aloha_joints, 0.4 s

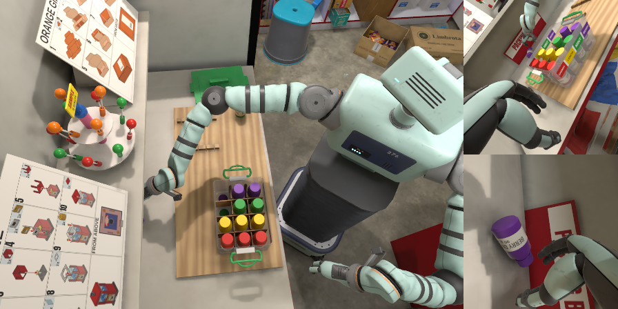R joints 60 79 -78 72 40 -50 74, 576 -622 70, 3 -54 -84, 94 -27 21, 60, tips 13 3 105, 18 76 106, 3 75 106. L joints 60 32 -30 108 103 -106 28, 467 29 195, 0 0 -100, -31 95 0, 40, tips 12 -13 105, 18 -65 106, 3 -66 105. Torso joints 237. Base. Camera 680 -164 1109, -38 -22 -90, -54 84 1
[1.042, 0.559, -0.521, 1.880, 1.795, -1.850, 0.490, 0.49, 0.012, -0.013, 0.105, 0.018, -0.065, 0.106, 0.003, -0.066, 0.105, 1.051, 1.372, -1.369, 1.251, 0.705, -0.867, 1.292, 0.75, 0.013, 0.003, 0.105, 0.018, 0.076, 0.106, 0.003, 0.075, 0.106, 0.237, 0.000, 0.000, 0.000]

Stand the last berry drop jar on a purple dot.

[1.042, 0.560, -0.521, 1.880, 1.795, -1.850, 0.490, 0.50, 0.013, -0.012, 0.105, 0.018, -0.065, 0.106, 0.004, -0.066, 0.105, 1.090, 1.321, -1.385, 1.169, 0.740, -0.803, 1.151, 0.82, 0.013, 0.000, 0.105, 0.018, 0.079, 0.105, 0.003, 0.078, 0.105, 0.237, 0.000, 0.000, 0.000]
